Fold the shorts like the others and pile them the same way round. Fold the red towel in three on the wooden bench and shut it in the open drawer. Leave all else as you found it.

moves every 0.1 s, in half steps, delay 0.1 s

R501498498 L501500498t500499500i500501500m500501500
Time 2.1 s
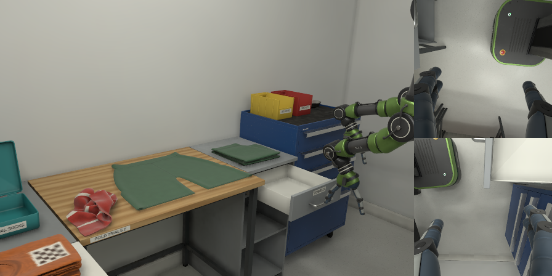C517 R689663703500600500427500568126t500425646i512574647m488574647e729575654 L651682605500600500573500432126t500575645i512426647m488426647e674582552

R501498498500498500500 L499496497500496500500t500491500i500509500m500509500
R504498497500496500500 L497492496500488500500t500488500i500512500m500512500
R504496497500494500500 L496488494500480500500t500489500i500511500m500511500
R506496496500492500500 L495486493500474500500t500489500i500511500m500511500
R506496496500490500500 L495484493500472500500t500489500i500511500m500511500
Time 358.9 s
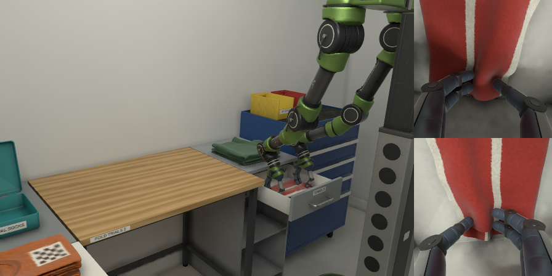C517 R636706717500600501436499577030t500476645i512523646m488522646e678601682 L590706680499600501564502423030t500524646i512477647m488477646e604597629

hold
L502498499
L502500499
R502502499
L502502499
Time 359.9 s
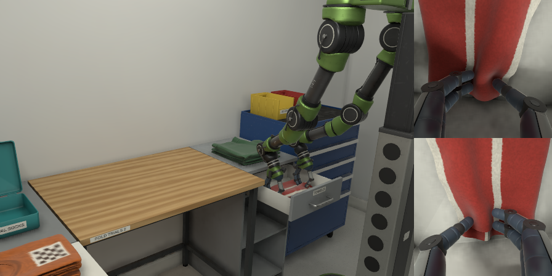C517 R636706717500600502436499577030t500476645i512523646m488522646e678601683 L590707680499600502564502423030t500524646i512477647m488477646e604596629

L501502497
hold
hold
R500500500t500499501
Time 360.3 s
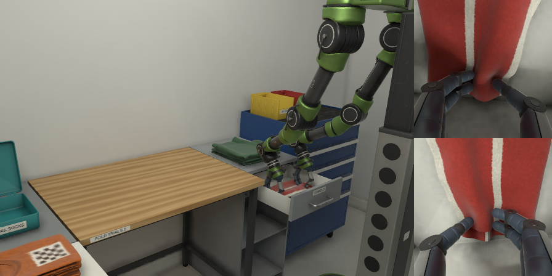C517 R636707717500600502436499577029t500476645i512523646m488522646e678601683 L590707680499600501564502423029t500524645i512477647m488477646e604596630

hold
hold
hold
R502500496t500494500i500505500m500505500 Lt500506500i500494500m500494501
R504500495t500484499i500514500m500514500 L504500495t500516499i500484499m500484500
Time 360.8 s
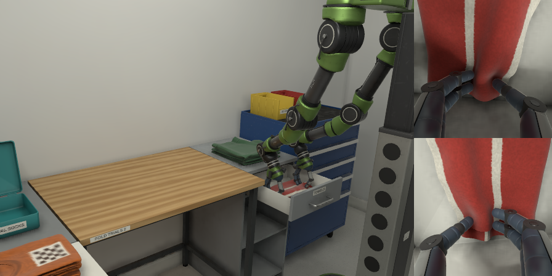C517 R636707717500600502436499577032t500475646i512523646m488523646e678601683 L590707680499600501564502423031t500525645i512476647m488476646e604596630

R505502493t500481499m500514500 L506500494t500519499i500481499m500481500
R507500492t500484499 L507500492t500516499i500483498m500483499
R507500492t500489499i500506500 L507498492t500511500i500489499
R507498492t500497500m500503500 L507498492t500503500i500496500m500496500
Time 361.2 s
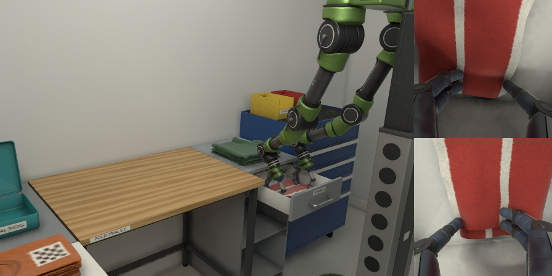C517 R637707716500600502436499577063t500456645i512536646m488536646e679601682 L591707679499600501564502423069t500544645i512457645m488458646e605597628

R507500492t500504500i500498500m500498500 L507498492t500491500i500508501m500508500
R507498492t500511500i500493499m500493499 L507498492t500480498i500516500m500516499
R507498492t500517499i500487499m500488499 L507498492t500473495i500522498m500522497
R505498493t500517498i500487498m500488498 L505498493i500518497m500517497
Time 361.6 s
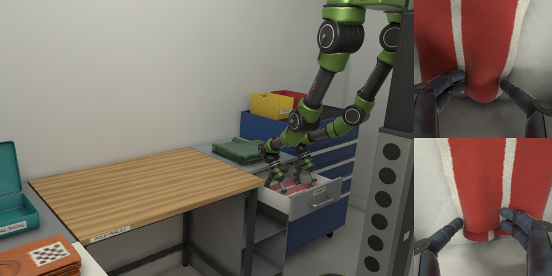C517 R638707715500600502436499577050t500465645i512531646m488531646e680602681 L592707678499600501564502423040t500527643i512470646m488471645e606598626

R503498494t500510499m500491499 L503498494t500489499i500511499m500511499
R504498495i500494500m500494500 L502498496t500498501
R502496496t500501501 L502496496t500501502i500502501m500503501
R503494498t500500501m500498501 L502494496t500501502i500501501m500502501
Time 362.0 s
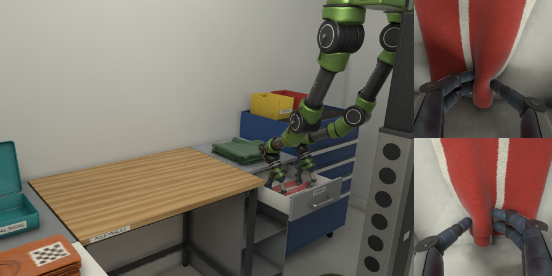C517 R638707714500600502436499577031t500474644i512522645m488522645e681602680 L592707677499600502564502423024t500520643i512479645m488478645e606599625

R502488499t500499501i500499501 L502488496t500502502i500500501m500501501
R502482499 L501482497
R501472497 L502472499
R501464497 L500464500
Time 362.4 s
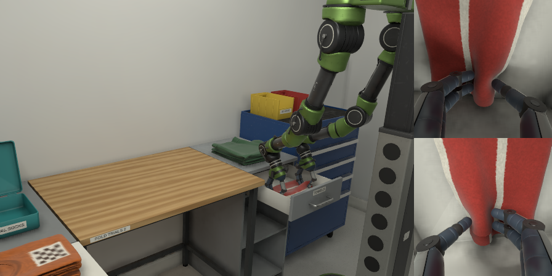C517 R638704714500600502436499577031t500473645i512521646m488522646e683603678 L592704677499600501564502423027t500523645i512478646m488478646e607600622

R502456496 L501456497
R504452495t500499500 L502452496t500501500m500500501
R502462496t500493501i500511501m500511501 L504462495i500500501
Rt500489501i500516501m500516501
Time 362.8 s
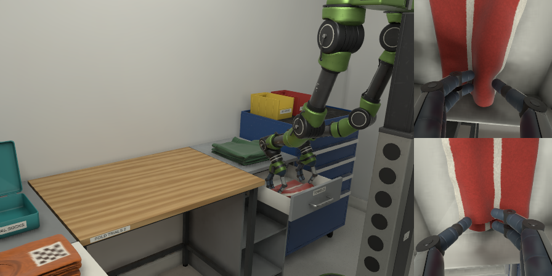C517 R638698714500600502436498577032t500473645i512521646m488522646e686604676 L592698677499600502564502423028t500523645i512478646m488478647e609602618

Ri500514500
hold
Lt500503501i500496500m500496500
Rm500501500 Lt500512501i500488500m500488500
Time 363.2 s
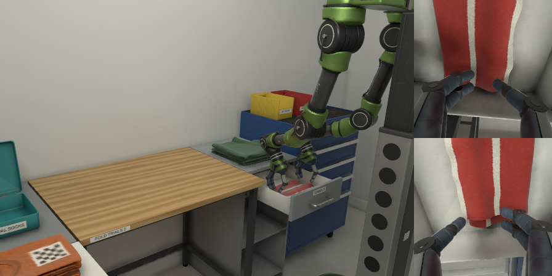C517 R638696714500600502436499577057t500463646i512537647m488537647e687604675 L593697676499600501564502423030t500524645i512477647m488478647e610602616

Lt500514501i500486500m500485500
Lt500511500
hold
hold
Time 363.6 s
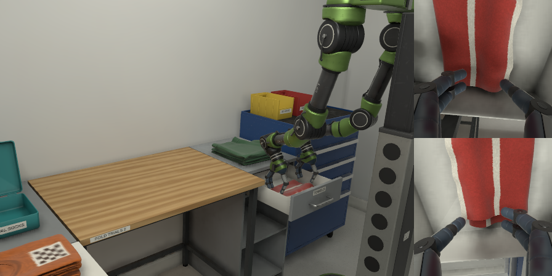C517 R638696714500600502436499577058t500463646i512537647m488537647e687604675 L593696676499600501564502423057t500538646i512464647m488464647e610602616

hold
R502482496506502506500t500505500i500495500m500495500 L504482495506502506500t500505500i500494500m500495500
R507466492513502511500 L508466493513502511500t500506500i500493500m500494500
R510450485519500517500t500505500i500495500m500495500 L514450488518502515500
R514444480523500519500t500505500i500495500m500495500 L516444484522500518500
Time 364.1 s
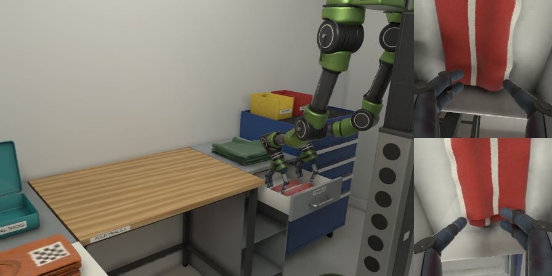C517 R639694713496600505437494577050t500466646i512533647m488533647e693606670 L593694676496600505563507423067t500543646i512459647m488459647e613604609

R517440477524500521500t500506500i500495500m500495500 L520440479525500520500
R520440475526500522500t500506500i500495500m500494500 L519438477526500522500
R523436468527500523500t500506500i500495500m500494500 L521438472526500522500
R526434462530500524500t500506500i500495500m500494500 L520438467527500523500
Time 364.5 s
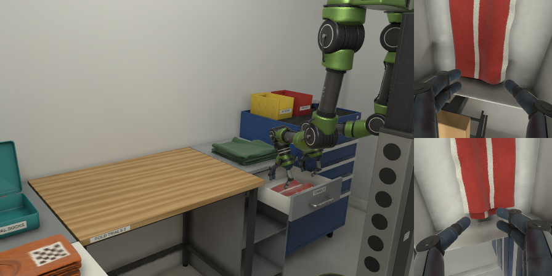C517 R641684710485597519439476575038t500473646i512528647m488527647e706607658 L596684673485597519562524425070t500544646i512457647m488457647e619607593

R534434455530500524500t500506500i500495500m500494500 L523438459529500522500
R538438450531500526500t500506500i500495500m500494500 L522438455530500524500
R542450445531500526500t500506500i500495500m500494500 L522444450530500524500
R543464443531500526500t500506500i500495500m500494500 L521448449530500524500
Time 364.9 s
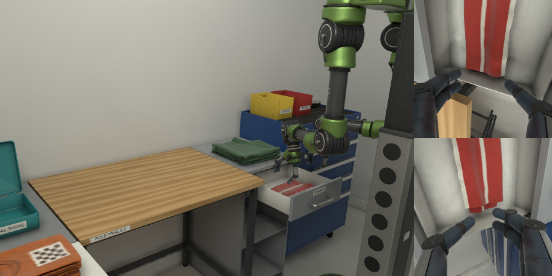C517 R645675704473591533442458570026t500479646i512523647m488521647e720605649 L599675669474591531558541430070t500544646i512457647m488457647e622607580

R544480440526500522500t500506500i500495500m500494500 L518454448525500520500
R546490439523500519500t500506500i500495500m500494500 L514456448522500518500
R546498439518500515500t500506500i500495500m500494500 L511462447519500512500
R548502440517500513500t500506500i500495500m500494500 L507468445516502512500
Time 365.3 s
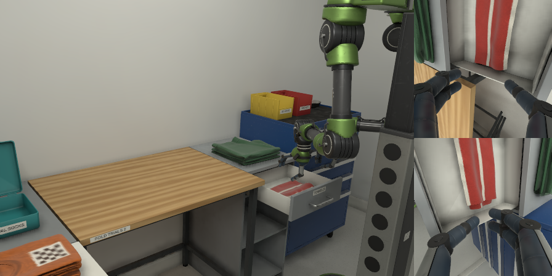C517 R653670694462579547450439561011t500487646i512516647m488513647e744596643 L602666660462581545551559438070t500544646i512457647m488457647e623602558

R547506441514500513500t500506500i500495500m500494500 L505472444516500512500
R547510441514500513500t500505500i500495500m500494500 L501476446513500511500
R544512444513498511500i500495500m500495500 L500480447512500509500
R541514451510498510500i500495500 L498484453509500508500
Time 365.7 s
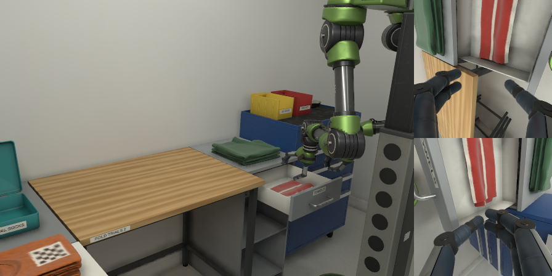C517 R659670686457573553454432557000t500493646i512511647m488508647e755591650 L603662652458575551548566442070t500544646i512457647m488457647e622598548

R528510468i500495500 L499490466
R515506482t500502498i500499499m500497498 L499494482505500504500
R505502493501500502500t500506497i500497498m500495497
Rt500511494i500493496m500490495
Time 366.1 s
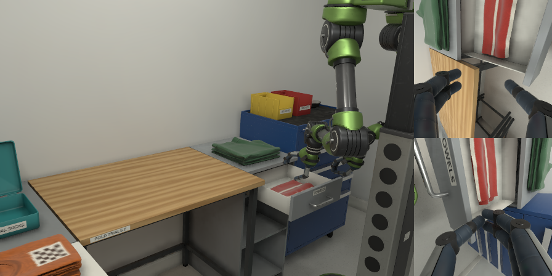C517 R665672680454568556457427553000t500495645i512507646m488505647e761587669 L603659646455571555545571445070t500544646i512457647m488457647e620593540

Rt500518489i500487493m500485492
Rt500511494i500492497m500490496
Rt500504499i500498500m500496499
Rt500499501i500501501m500499500
Ri500501500
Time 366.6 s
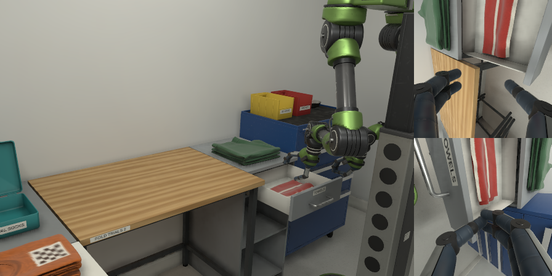C517 R665672679453568556457427553000t500497645i512505646m488504647e761587670 L603659646455570555545571446070t500544646i512457647m488457647e620593540

R498500501i500501500m500499499 L498502501
hold
Rm500498499
Ri500499500
hold
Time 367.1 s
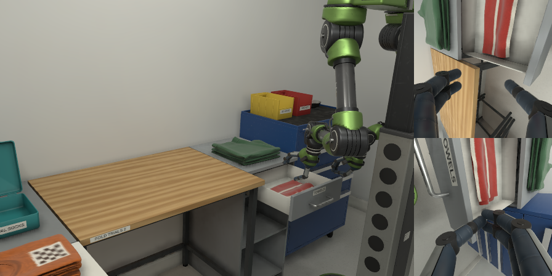C517 R665672680453568556457427553000t500497645i512506646m488504646e761587669 L602660646455570555545571446070t500544646i512457647m488457647e620593540

hold
R508512493
R516524488
R522536483503500501500
R524542482m500498499
R523550484
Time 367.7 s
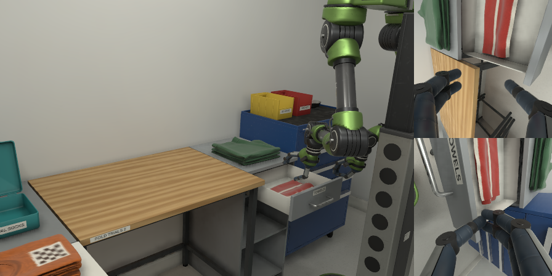C517 R667676678453568557457426552000t500497645i512506646m488504646e759587679 L602660646455570555545571446070t500544646i512457647m488457647e620593540

R519554489501500502500t500500499
R513560495
R508564498504498502500
R503566501
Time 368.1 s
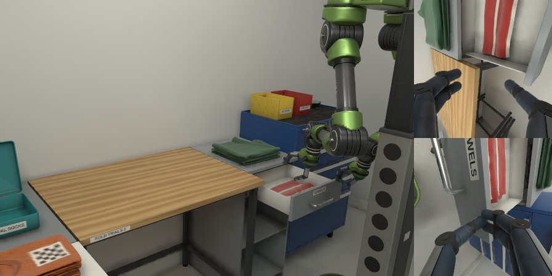C517 R670684676453567558458425551000t500496644i512506646m488504646e754588685 L602660646455570555545571446070t500544646i512457647m488457647e620593540

R502566503504500502500
R499560505504500502500t500501500
R495554507505500504500
R489546513505500504500
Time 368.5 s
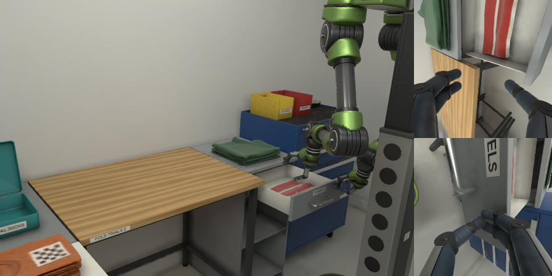C517 R670694677452565559459424550000t500496644i512505646m488504646e749592686 L602660646455570555545571446070t500544646i512457647m488457647e620593540

R487538517505500504500
R487524514
R493512508
hold
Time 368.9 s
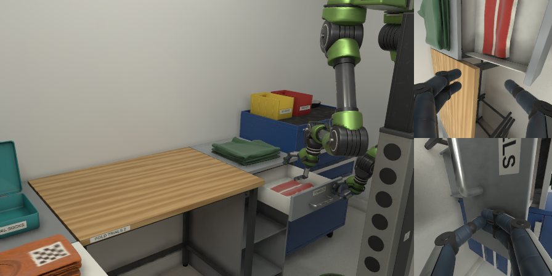C517 R668701679450562561461421547000t500496644i512505646m488504646e747595679 L602660646455570555545571446070t500544646i512457647m488457647e620593540

hold
hold
R494500506501500502500
R488500511
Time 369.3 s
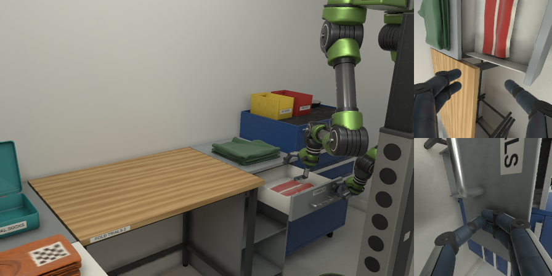C517 R668702680450562561461421547000t500496644i512505646m488504646e747595678 L602660646455570555545571446070t500544646i512457647m488457647e620593540

R482500517502500503500
R480500521502500503500
R476500523502500503500
R476500526504500502500
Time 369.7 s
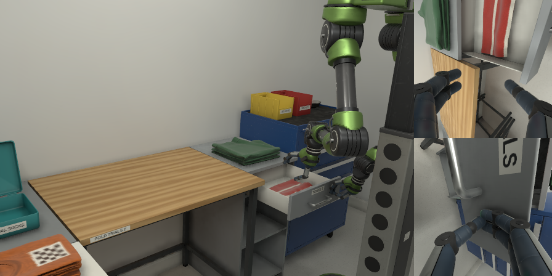C517 R665702683449560562462420546000t500496644i512504645m488504646e748595670 L602660646455570555545571446070t500544646i512457647m488457647e620593540

R477500527505500504500
R475500528m500499500
R476500530505500504500
R474500531505500504500
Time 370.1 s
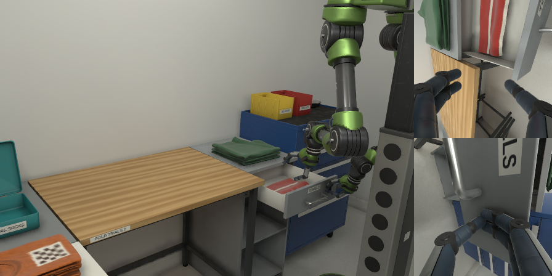C517 R661702687448558563464418545000t500496645i512504645m488503646e747597661 L602660646455570555545571446070t500544646i512457647m488457647e620593540

R472500532505500504500
R473500534505500504500
R472500535506500503500
R472500535506500503500
